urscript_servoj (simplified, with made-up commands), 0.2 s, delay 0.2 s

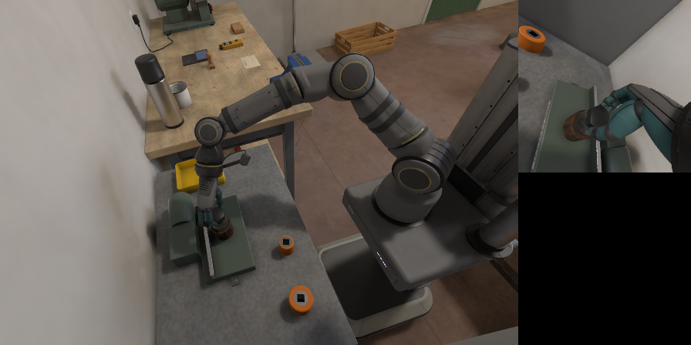R joints 57 46 54 79 -1 56 -71, 551 -85 130, 0 0 -100, 58 81 0, 34, tips 12 15 104, 18 62 105, 4 63 105. Torso joints 510. Base. Camera 474 277 672, -9 -64 -76, -96 27 -11
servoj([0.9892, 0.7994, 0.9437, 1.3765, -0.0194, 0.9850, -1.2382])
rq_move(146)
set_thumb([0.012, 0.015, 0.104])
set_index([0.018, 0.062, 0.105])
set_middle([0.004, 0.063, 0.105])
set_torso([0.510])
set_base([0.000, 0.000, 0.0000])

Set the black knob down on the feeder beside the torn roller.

servoj([0.9903, 0.7912, 0.9484, 1.3652, -0.0148, 1.0040, -1.2350])
rq_move(192)
set_thumb([0.014, 0.036, 0.099])
set_index([0.018, 0.047, 0.102])
set_middle([0.004, 0.055, 0.103])
set_base([0.000, 0.000, -0.0001])
